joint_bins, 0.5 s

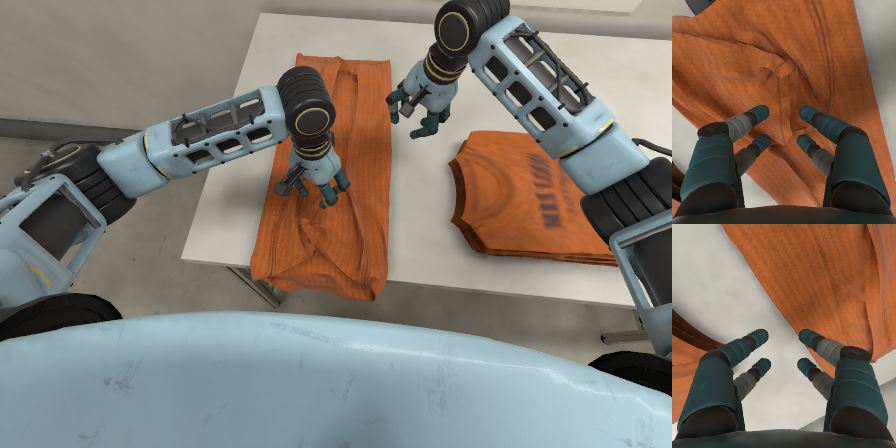R joints 58 24 -56 84 57 -93 -10, 557 -96 923, 16 13 -98, 53 83 19, 30, tips 19 -24 131, 19 23 131, -19 23 131, -19 -23 131. L joints 51 29 -68 106 59 -98 -53, 413 69 866, -1 -3 -100, 50 86 -3, 30, tips 18 23 131, 19 -23 131, -19 -23 131, -19 23 131. Torso joints 715. Base. Head 6 66. Camera 114 6 1391, 40 4 -91, 10 -99 0

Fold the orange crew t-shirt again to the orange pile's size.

128 128 128 128 128 128 128 71 128 128 128 128 128 128 128 128 128 128 128 128 117 132 120 127 117 142 126 68 128 128 128 128 128 128 128 128 128 128 128 128 128 128 128 128 128 128
